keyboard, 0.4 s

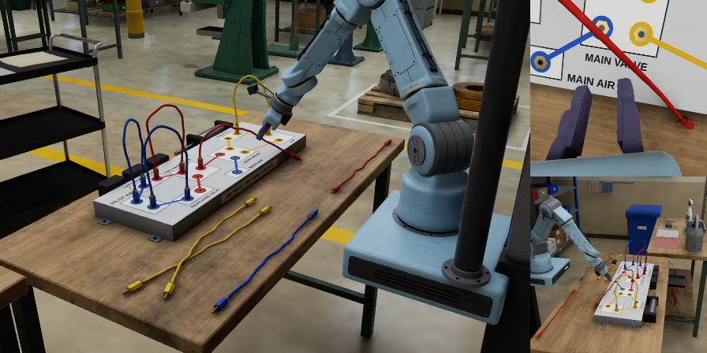R -5 558 1532, -52 84 13, 17 -4 98, 26. Base. Camera 685, 0 42 91, 100 -1 0

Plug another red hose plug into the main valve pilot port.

> d57 f7 w43 i1 q13 l9
